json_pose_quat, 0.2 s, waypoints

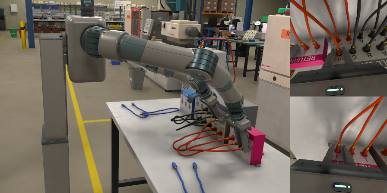R 738 -375 928, 33 0 -94, 0 100 0, 32. L 736 -146 987, 56 1 -83, -1 100 0, 32. Base. Camera -99 -1466 1544, 29 92 -28, 96 -29 3
{"right": {"position": [0.738, -0.375, 0.928], "rotation": [0.167, -0.002, 0.986, 0.002], "gripper": 0.032}, "left": {"position": [0.736, -0.146, 0.987], "rotation": [0.291, -0.003, 0.957, 0.002], "gripper": 0.032}, "base": [0.000, 0.000, 0.000]}

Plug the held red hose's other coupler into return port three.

{"right": {"position": [0.740, -0.376, 0.934], "rotation": [0.167, -0.003, 0.986, 0.002]}, "left": {"position": [0.736, -0.146, 0.993], "gripper": 0.034}}
